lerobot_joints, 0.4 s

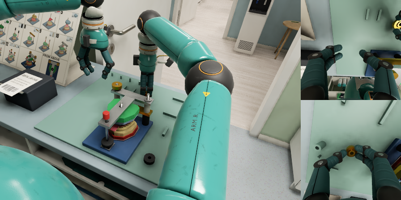R joints 130 28 -82 53 105 -96 -153, 595 15 44, -3 -3 -100, -89 -45 4, 19, tips 0 -18 145, 12 17 146, -12 18 146. L joints 133 66 -81 93 -69 98 -32, 522 163 111, 0 0 -100, 0 -100 0, 41, tips 0 30 146, 12 -29 146, -12 -29 147. Torso joints 371. Base. Camera 24 -224 467, 75 29 -60, 41 -91 8
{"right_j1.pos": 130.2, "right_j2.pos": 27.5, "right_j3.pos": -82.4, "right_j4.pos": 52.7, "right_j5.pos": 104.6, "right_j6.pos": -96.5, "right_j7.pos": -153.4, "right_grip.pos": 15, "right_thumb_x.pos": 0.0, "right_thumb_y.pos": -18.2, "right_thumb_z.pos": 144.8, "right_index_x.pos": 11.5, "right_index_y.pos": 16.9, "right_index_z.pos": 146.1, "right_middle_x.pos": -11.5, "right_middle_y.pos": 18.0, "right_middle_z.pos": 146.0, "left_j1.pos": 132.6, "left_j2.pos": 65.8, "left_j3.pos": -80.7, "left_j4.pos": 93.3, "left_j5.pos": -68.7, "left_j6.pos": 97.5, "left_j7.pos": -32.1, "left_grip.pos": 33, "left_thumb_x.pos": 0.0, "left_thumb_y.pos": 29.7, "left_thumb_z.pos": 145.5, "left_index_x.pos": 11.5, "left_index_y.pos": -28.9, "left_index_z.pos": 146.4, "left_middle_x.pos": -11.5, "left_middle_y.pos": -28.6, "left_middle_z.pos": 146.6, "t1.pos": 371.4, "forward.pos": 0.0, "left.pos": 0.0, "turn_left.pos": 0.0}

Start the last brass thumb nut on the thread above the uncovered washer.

{"right_j1.pos": 136.2, "right_j2.pos": 37.8, "right_j3.pos": -79.4, "right_j4.pos": 68.6, "right_j5.pos": 109.9, "right_j6.pos": -101.6, "right_j7.pos": -148.5, "right_grip.pos": 0, "right_thumb_x.pos": 0.0, "right_thumb_y.pos": -3.4, "right_thumb_z.pos": 138.8, "right_index_x.pos": 11.5, "right_index_y.pos": 3.8, "right_index_z.pos": 141.9, "right_middle_x.pos": -11.5, "right_middle_y.pos": 6.9, "right_middle_z.pos": 142.0, "left_j1.pos": 132.6, "left_j2.pos": 65.8, "left_j3.pos": -80.6, "left_j4.pos": 93.3, "left_j5.pos": -68.7, "left_j6.pos": 97.5, "left_j7.pos": -32.1, "left_grip.pos": 33, "left_thumb_x.pos": 0.0, "left_thumb_y.pos": 30.5, "left_thumb_z.pos": 145.4, "left_index_x.pos": 11.5, "left_index_y.pos": -28.5, "left_index_z.pos": 147.1, "left_middle_x.pos": -11.5, "left_middle_y.pos": -28.7, "left_middle_z.pos": 146.6, "t1.pos": 371.2, "forward.pos": -0.1, "left.pos": 0.1, "turn_left.pos": 0.0}
